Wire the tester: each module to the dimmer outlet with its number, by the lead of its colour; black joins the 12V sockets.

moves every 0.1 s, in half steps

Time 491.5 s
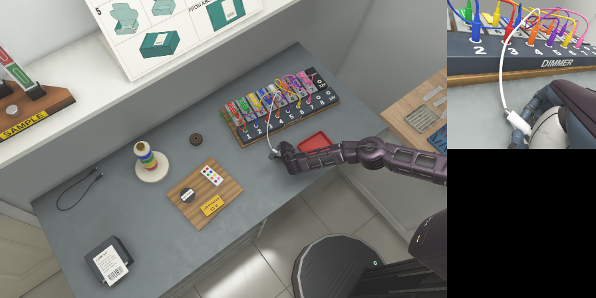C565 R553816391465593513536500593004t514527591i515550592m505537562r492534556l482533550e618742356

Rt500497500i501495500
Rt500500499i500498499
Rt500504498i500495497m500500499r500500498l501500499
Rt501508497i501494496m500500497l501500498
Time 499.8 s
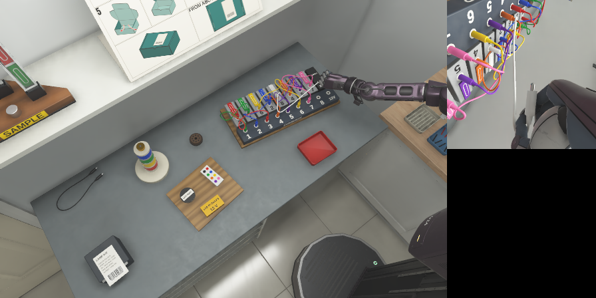C565 R600769455482537591402500480000t513535590i516541592m505538552r492537547l481536543e681719391

R462456467t504516489i504484487m500500499r500500498l500500499
R453448460t503512493i503488491
R450446458499500498500
R448446459t504514491i504486489m500500501r500500501e471450505
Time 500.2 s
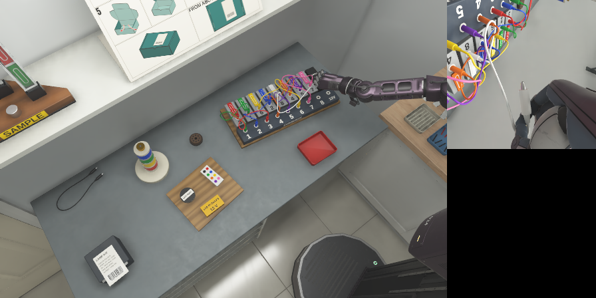C565 R591760448482538591402500480000t513535590i516541592m505538551r492536546l481536542e678712392

R445448458t504516489i504484486
R444452456t505519487i505482484l501500501
R442456455t505521484i505480481
R442456455t506522482i506479479
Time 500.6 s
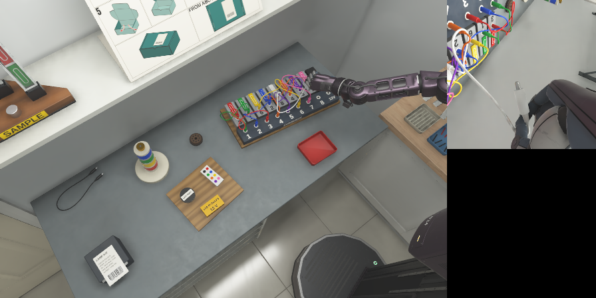C565 R580751440482538591402500480000t513535590i516541592m505538552r492537547l482536543e670705393

R440456456t506523481i506478478
R443460457
R445466458e452474493
R448466459e454476492
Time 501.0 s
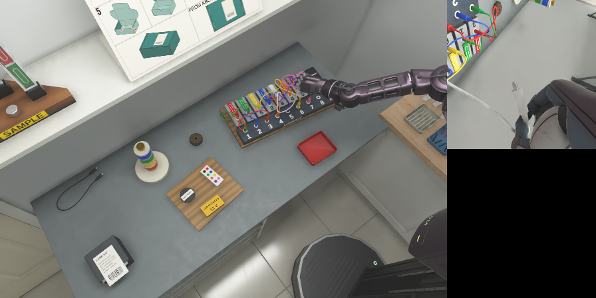C565 R569744433482538591402500480000t513535590i516541592m505538552r492537547l482536543e662700392

R451468459e457474490
R458464464
R467460471t505520485i505481482
R480454482t504516489i504484487m500500499r500500499l500500499
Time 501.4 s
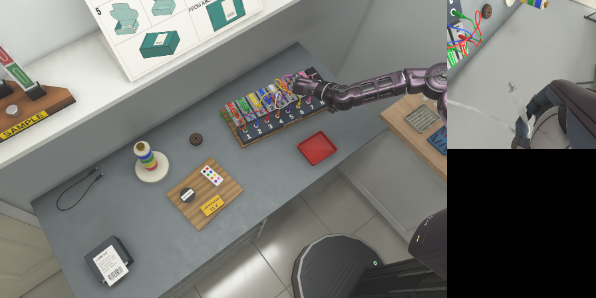C565 R562738427482538591402500480000t513535590i516541592m505538552r492537547l482536543e655695390

R491448489t503512493i503488491
R500446496
R501448497
R501458497t503512493m500500501l500500501
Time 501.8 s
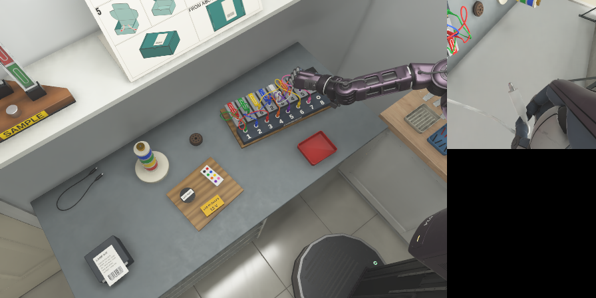C565 R561728427482538591402500480000t513535590i516541592m505538551r492536546l482535542e655689389

R500472496r500500501
R500486496
hold
hold
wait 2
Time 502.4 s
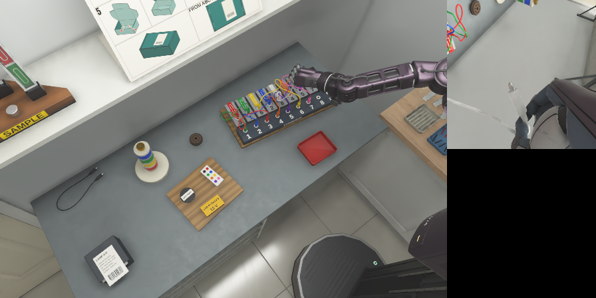C565 R561726427482538591402500480000t513535590i516541592m505538552r492536547l481536543e655687389

hold
hold
R501500495
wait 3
R506494494495500499500
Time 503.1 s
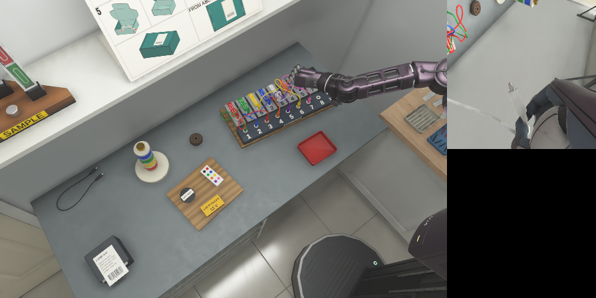C565 R561726427482538591402500480000t513535590i516541592m505538552r492536547l481536543e655687389

R516492491485498497500
R539492480469498495500
R564498467457496490500e564470502
R590514452449496488500t503513492i503487490e587488507
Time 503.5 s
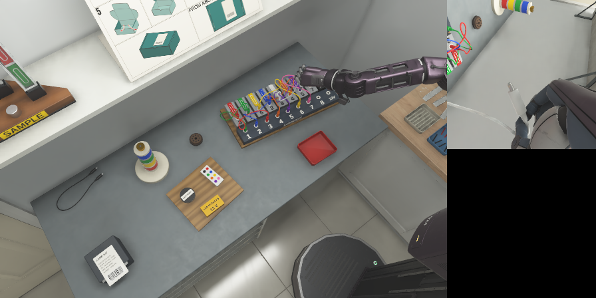C565 R565726425482549585402500479000t513535590i516541592m505538552r492536547l481536543e662683389

R602532445446496487500t504515490i504485488e599506507
R602560445446496487500t504518488i504483485e597532508
R590582452452496489500t505520486i505481483e580544506
R569602464456496489500t506521483i506480480
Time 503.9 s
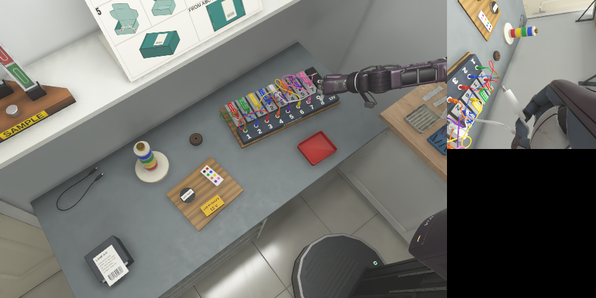C565 R586736414485578561403500476000t513535590i516541592m505538552r492536547l481536543e679687390

R549608473463496489500t506523481i506478478
R528590484473498493500
R513562490484498496500e505534504
R504532495492500498500
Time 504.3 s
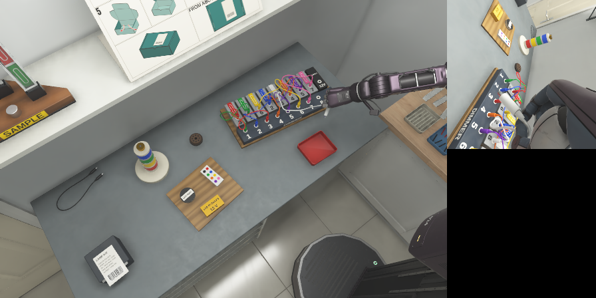C565 R593754410488589545403500474000t513535590i516541592m505538552r492536547l481536543e683694391

R502512496
hold
hold
hold
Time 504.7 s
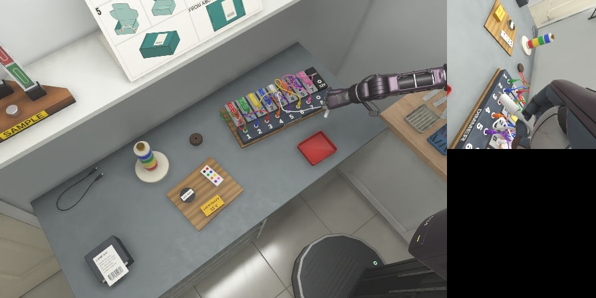C565 R593755410489589543403500475000t513536590i516541592m505538552r492536547l481536543e683696391

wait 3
B501500500
B508495500
B521487500
B534478500
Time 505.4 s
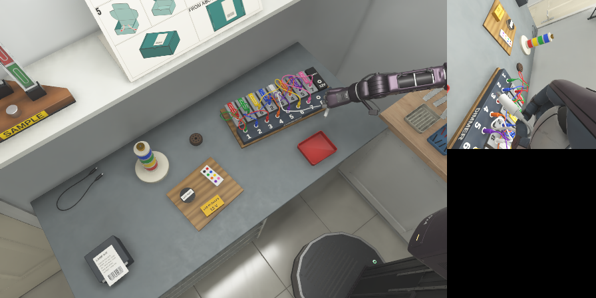C565 R592754412488589544403500474000t513536590i516541592m505538552r492536547l481536543e682696395

B543473500
B544473500
B539476500
B526484500
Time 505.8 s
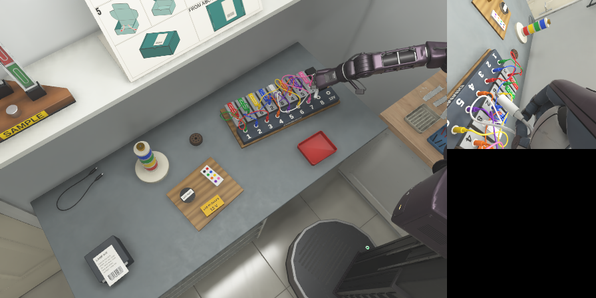C565 R585756434489590543403500475000t513536590i516541592m505538552r492536547l481536543e675696414

B511493500
hold
hold
hold
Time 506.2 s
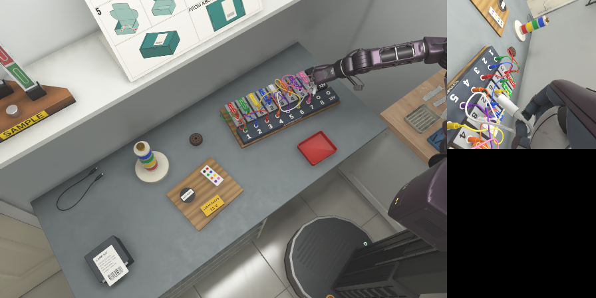C565 R585754435488589544403500474000t513536590i516541592m505538552r492536547l481536543e675695417

hold
hold
hold
hold
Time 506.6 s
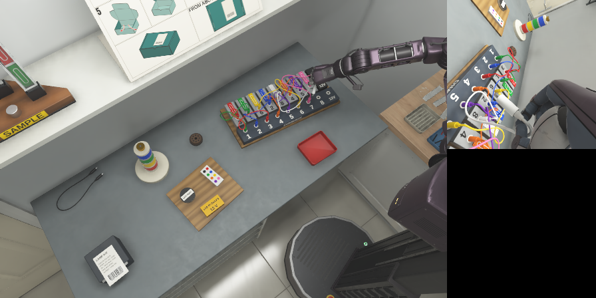C565 R584756436489589543403500475000t513536590i516541592m505538552r492536547l481536543e674696417

hold
hold
hold
hold
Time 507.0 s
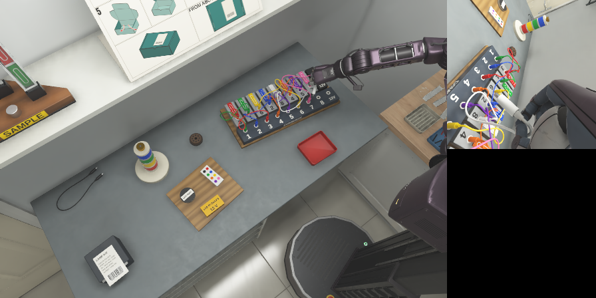C565 R584755436489589543403500475000t513536590i516541592m505538552r492536547l481536543e674696417

hold
hold
hold
hold
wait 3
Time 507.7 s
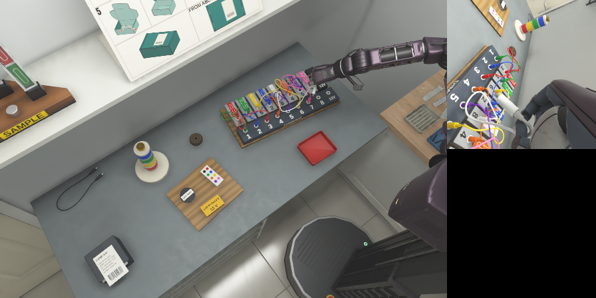C565 R584755436489589543403500475000t513536590i516541592m505538552r492536547l481536543e674696417

R504498495495500499500
R512496493486498496500
R530496485473498493500
R547498477463496489500
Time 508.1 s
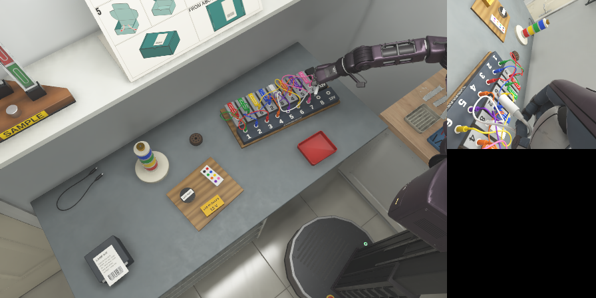C565 R587755435490593536403500474000t513536590i516541592m505538552r492536547l481536543e676695417

R562506468461496488500
R569516464462496490500
R570532461464498491500
R567542463466498490500
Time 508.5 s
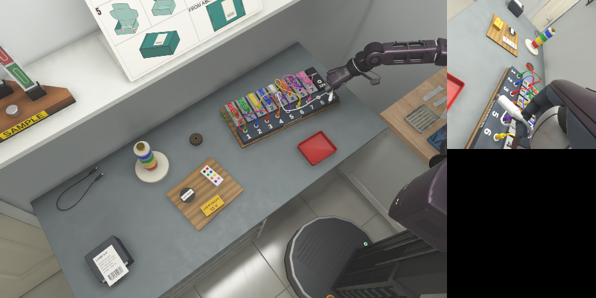C565 R601759427497600509404499472000t513536590i516541592m505538552r492536547l481536543e685699415

R560554467471498489500
R553560471474498492500
R546570476476498491500
R539574480477498493500e499520503
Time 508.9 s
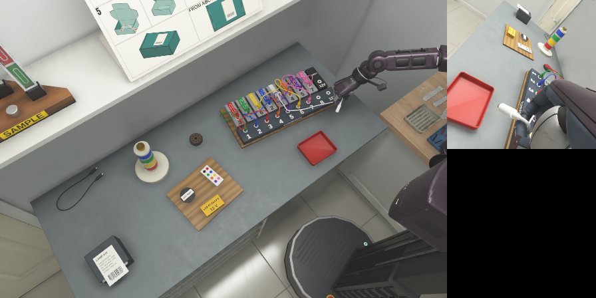C565 R611771422502600492405500470000t513536590i516541592m505538552r492536547l481536543e689704414

R530582485479498492500
R523584489481498495500
R516584491483498494500
R510578494485498495500
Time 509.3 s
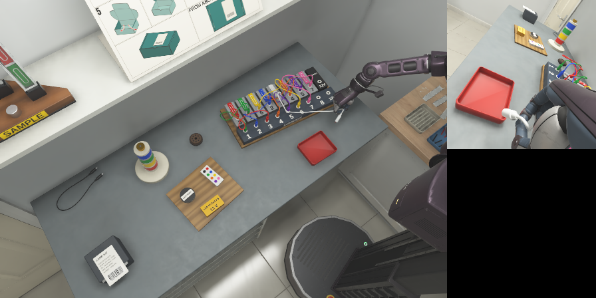C565 R615787420506598480405500469000t513536590i516541592m505538552r492536547l481536543e686709415

R506560494491498496500
R502540496494500497500
R502518496497500499500
hold
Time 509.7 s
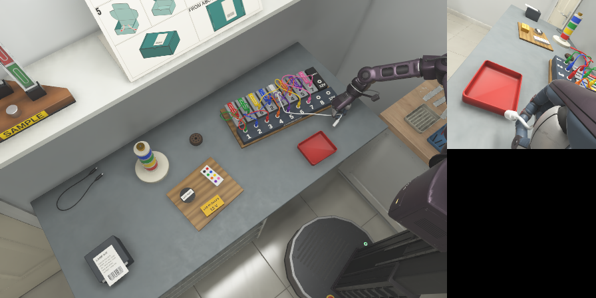C565 R616794419508597475405500469000t513536590i516541592m505538552r492536547l481536543e682714416

hold
hold
hold
hold
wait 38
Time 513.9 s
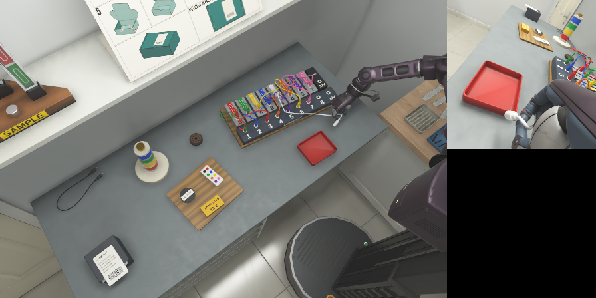C565 R616794419508597476405500468000t513536590i516541592m505538552r492536547l481536543e682714416

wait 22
R499504498
R499512498
R502524499
R504532500
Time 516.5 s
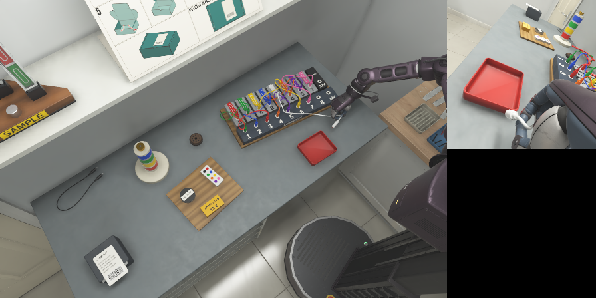C565 R616796419508597476405500468000t513536590i516541592m505538552r492536547l481536543e681715416

R504540500
R504544500
R504544500
R505542501
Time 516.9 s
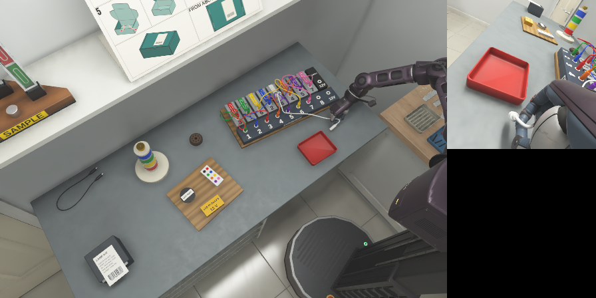C565 R617805420508597475405500468000t513536590i516541592m505538552r492536547l481536543e679720415

R503534505
R499528510e490530494
R496522514e490528494
R496518514e488528495
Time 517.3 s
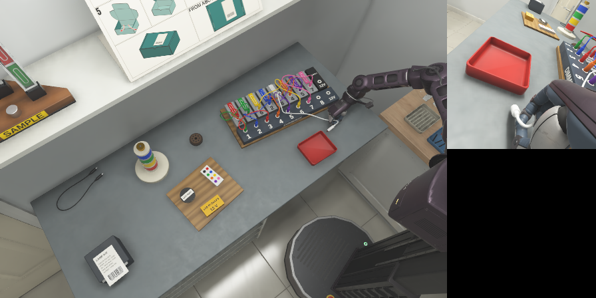C565 R617810422508597475405500468000t513536590i516541592m505538552r492536547l481536543e676725414

R496514516e486522496
R496514514e486522496
R494514513e485522495
R494512510e485520495
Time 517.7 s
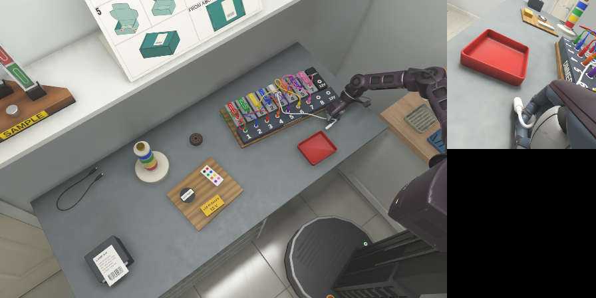C565 R616813425508597475405500468000t513536590i516541592m505538552r492536547l481536543e674729414

R495508507e489516497
R496504505e494512497
R498502501t504515489i503487487m500499502r500499501l501499502
Rt501496499i499507498m500499503r500499503
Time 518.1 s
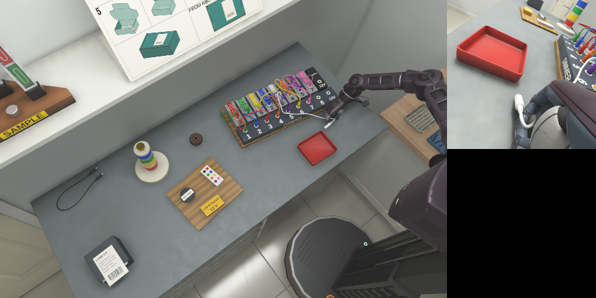C565 R616814426508597476405500468000t513536590i516542591m505538553r492536548l482535544e672731413

Rt500482501i497522500m500499508r500498507l501498506
Rt500478502i497523501m500499505
hold
Rt500491500m500500504r500500502
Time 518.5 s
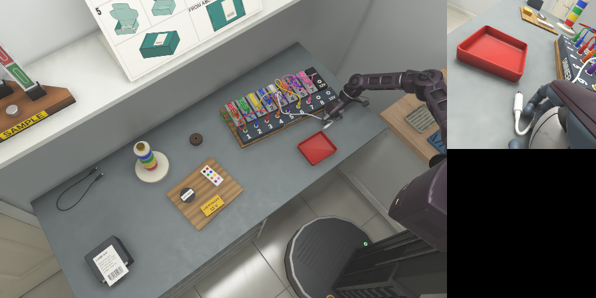C565 R616814426508597476405500468023t513515591i513565592m505536559r492534554l482533549e672731413

Rt500497499l500500501
hold
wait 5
R499496498
R499488498
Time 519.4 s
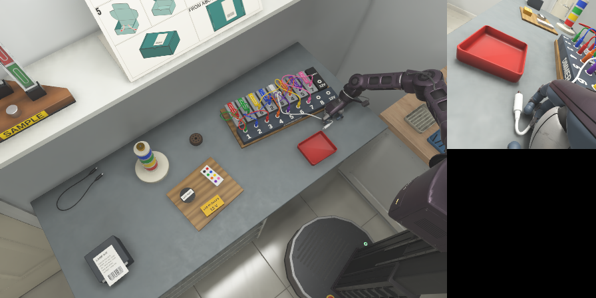C565 R616814426508597476405500468025t513514590i513566592m505537563r492534555l482533550e672731413

R501474497
R501460497
R501452497t501504500i501495500
R498450497
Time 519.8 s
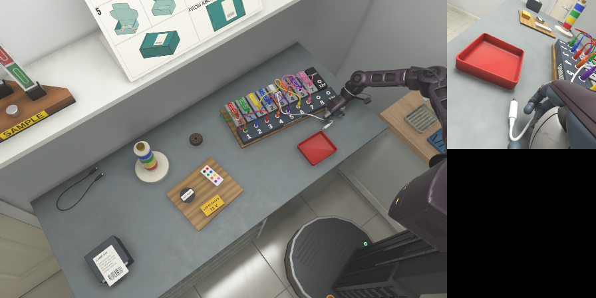C565 R616808426508597476405500468024t513514590i513565592m505537563r492534555l482533550e675727414

R501452497t500503500i500495499
R500468496i500495500
R501484497t500502500i500495500
hold
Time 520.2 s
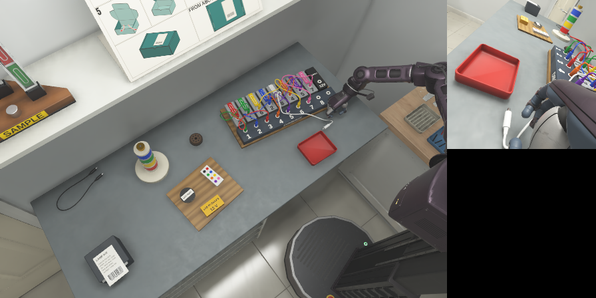C565 R616802426508597476405500468017t514518590i514558592m505537563r492534555l482533550e678724414

Rt500504500
Rt500504500
Rt500503499i500496498m500500499
R499500498500502500500t501501500i500501500
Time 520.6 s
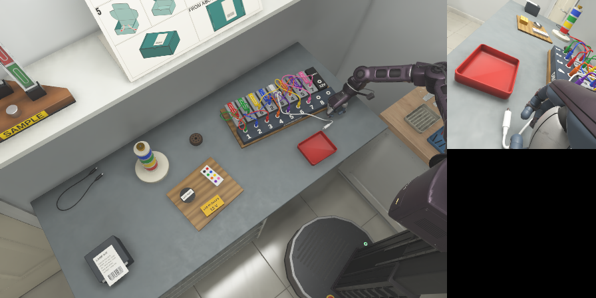C565 R616802426508597476405500468012t514522590i514555591m505537563r492534555l482533550e678724414

R499498498499508498500t501503499i501496499
R499496498497520499500t500500501i499502501
R501492497497536499500i500501501m500500501
R503492498496552500500
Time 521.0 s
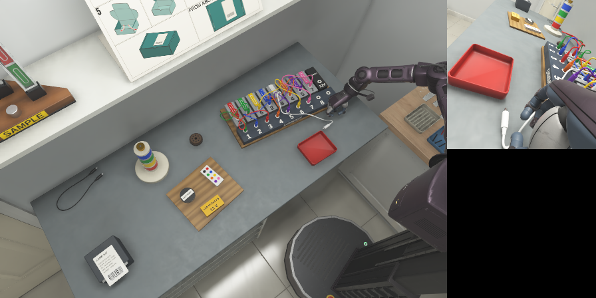C565 R616802427506596474403500476010t514523590i515555591m505537562r492534555l482533550e681723414

R505492497494564501500i500501500
R503494498494568501500e543472494
R502498496494570501500
R501502497494568501500
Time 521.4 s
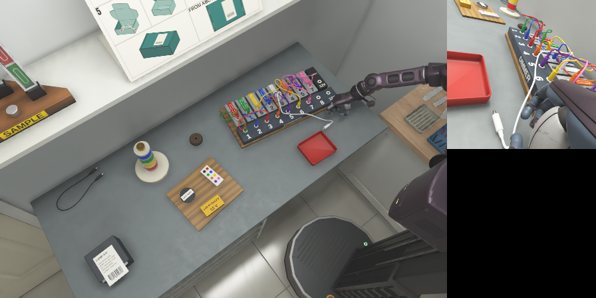C565 R616801426493595470402500522012t514523591i514556592m505537563r492534555l482533550e688718413

R502504496494556501500
R501504497497544502500
R499504494497536502500
R497504495497534502500e465460516
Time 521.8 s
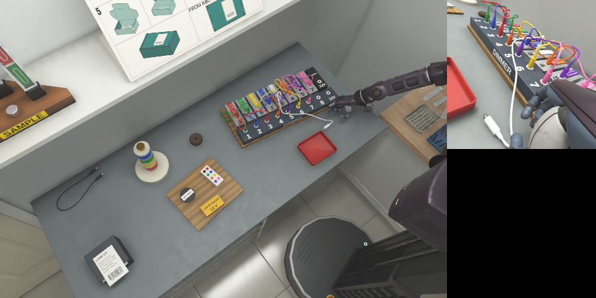C565 R616802426482594471414500552012t514523591i514556592m505537563r492534555l482533550e688713414

R501506497497538502500
R503512498497542502500
R505514497497544502500
R505514497498538501500
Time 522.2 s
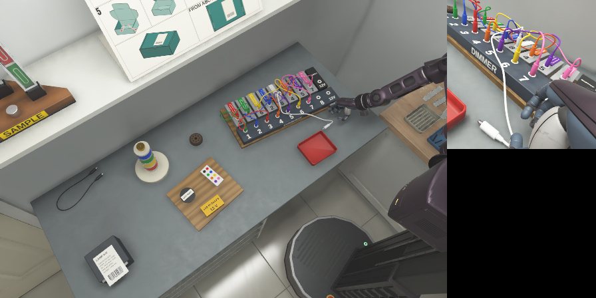C565 R616803426473593474430500572012t514523591i514556592m505537563r492534555l482533550e684710416

R502512496500528500500
R500508496500516500500
hold
hold
